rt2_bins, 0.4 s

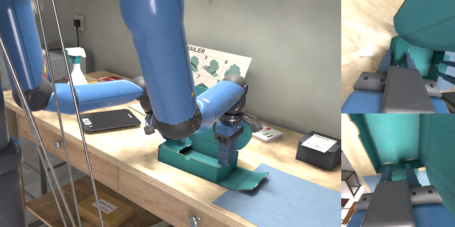R 534 -133 60, 2 -1 -100, 99 12 2, 40. L 532 67 54, 50 -23 -83, 11 -94 33, 39. Base. Camera -356 -647 597, 71 60 -37, 66 -75 5

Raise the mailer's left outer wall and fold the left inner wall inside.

0 128 128 128 128 128 128 146 133 128 118 196 108 129 192 128 128 128
